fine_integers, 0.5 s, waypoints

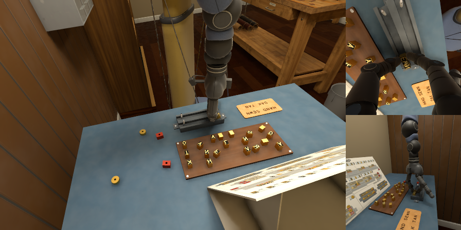R 252 -667 48, 0 0 -100, -15 99 0, 65, tips 0 -17 176, 15 15 178, -15 125 157. Base. Camera 353 -1179 528, -34 65 -68, 92 38 -10
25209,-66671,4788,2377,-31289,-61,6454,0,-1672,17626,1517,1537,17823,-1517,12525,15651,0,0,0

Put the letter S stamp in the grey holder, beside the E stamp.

25242,-66654,4798,2398,-31328,-58,7511,0,-2278,17627,1517,2145,17811,-1517,12661,15548,25,30,-2
